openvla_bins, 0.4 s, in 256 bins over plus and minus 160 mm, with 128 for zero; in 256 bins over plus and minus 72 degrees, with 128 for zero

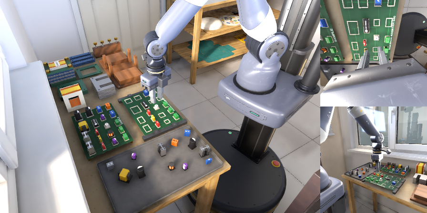R -14 -34 889, 1 74 67, 70 -48 53, 27. Base. Camera 655, -2 -75 -66

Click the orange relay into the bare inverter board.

161 186 74 127 110 112 62 128 128 128
